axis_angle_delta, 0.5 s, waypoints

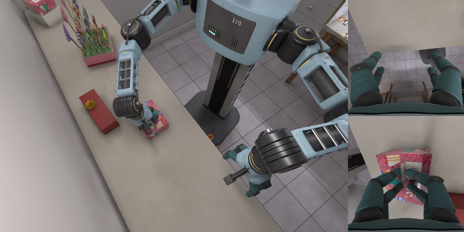R 513 -58 931, -27 0 -96, 93 -27 -26, 5, tips 19 -14 131, 19 7 127, -19 10 129, -19 -13 131. L 489 338 1113, 0 0 -100, -36 -93 0, 100, tips 19 58 131, 19 -58 131, -19 -58 131, -19 58 131. Base. Camera 683 261 1680, -31 -30 -90, -67 75 -2

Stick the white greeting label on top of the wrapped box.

right position: -0.8 0.2 0.1; rotation: -0.81 0.57 0.15 0.5; gripper: 3.9; thumb: 0.0 -0.4 0.0; index: 0.0 3.1 0.6; middle: 0.0 1.7 0.3; ring: 0.0 -0.5 0.0
left position: -0.1 0.0 0.0; gripper: 10.0; thumb: 0.0 0.0 0.0; index: 0.0 -0.1 0.0; middle: 0.0 0.0 0.0; ring: 0.0 0.0 0.0
